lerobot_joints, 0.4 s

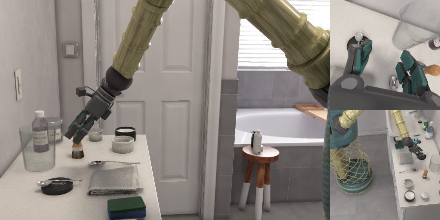R joints 131 -8 -38 109 109 -41 70, 801 -472 150, 62 1 -78, 1 -100 0, 65. Torso joints 662. Camera 642 667 498, -11 -97 -23, -99 11 2
{"j1.pos": 130.7, "j2.pos": -7.7, "j3.pos": -37.7, "j4.pos": 109.2, "j5.pos": 109.4, "j6.pos": -41.0, "j7.pos": 70.2, "grip.pos": 58, "t1.pos": 661.6}

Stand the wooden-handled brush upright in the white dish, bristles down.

{"j1.pos": 130.5, "j2.pos": -5.2, "j3.pos": -40.7, "j4.pos": 107.2, "j5.pos": 110.8, "j6.pos": -33.1, "j7.pos": 80.4, "grip.pos": 58, "t1.pos": 661.7}
